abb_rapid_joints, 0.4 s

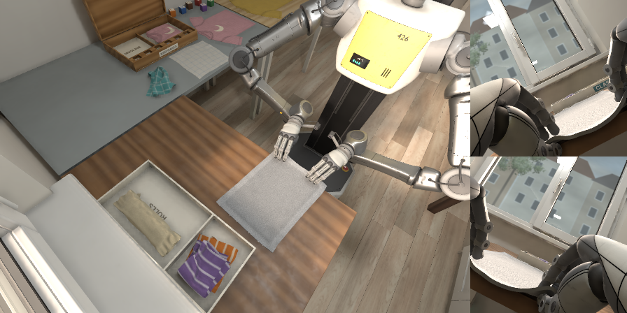R joints 53 43 -110 117 -45 -91 129, 531 -68 14, 70 23 -68, 70 0 72, 2, tips 18 45 131, 24 61 134, 6 65 134, -11 63 132. L joints 40 42 -95 116 -49 -83 118, 530 58 14, 70 -22 -68, -70 0 -71, 11, tips 17 -38 134, 25 -64 135, 6 -66 135, -11 -64 132. Torso joints 680. Base. Camera 1078 76 774, -46 -32 -83, -64 77 6
T_ROB_R: MoveAbsJ [52.6,42.5,-110.4,116.6,-44.8,-90.7,129.0], vmax, fine, tool0;
T_ROB_R: g_MoveTo 1.7;
T_ROB_R: Set_thumb [17.9,44.9,131.2];
T_ROB_R: Set_index [24.4,61.1,133.6];
T_ROB_R: Set_middle [6.3,64.5,133.8];
T_ROB_R: Set_ring [-11.4,63.0,131.6];
T_ROB_L: MoveAbsJ [40.2,41.7,-95.4,115.6,-49.3,-82.7,117.6], vmax, fine, tool0;
T_ROB_L: g_MoveTo 10.5;
T_ROB_L: Set_thumb [16.6,-38.3,133.5];
T_ROB_L: Set_index [24.7,-64.1,135.0];
T_ROB_L: Set_middle [6.4,-66.0,134.8];
T_ROB_L: Set_ring [-11.3,-63.6,131.8];
Set_torso [680.3];
Set_base [0.0,0.0,0.0];

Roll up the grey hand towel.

T_ROB_R: MoveAbsJ [53.0,43.2,-109.8,117.8,-42.5,-89.5,128.9], vmax, fine, tool0;
T_ROB_R: g_MoveTo 0.0;
T_ROB_R: Set_thumb [17.9,56.1,127.2];
T_ROB_R: Set_index [23.4,53.1,131.7];
T_ROB_R: Set_middle [6.3,61.5,132.8];
T_ROB_R: Set_ring [-11.4,61.0,131.6];
T_ROB_L: MoveAbsJ [40.6,42.1,-94.8,116.9,-46.5,-82.2,116.5], vmax, fine, tool0;
T_ROB_L: g_MoveTo 2.6;
T_ROB_L: Set_thumb [16.6,-39.7,133.9];
T_ROB_L: Set_index [24.7,-60.3,135.3];
T_ROB_L: Set_middle [6.4,-62.2,134.3];
T_ROB_L: Set_ring [-11.3,-60.3,130.8];
Set_base [0.0,0.2,0.0];
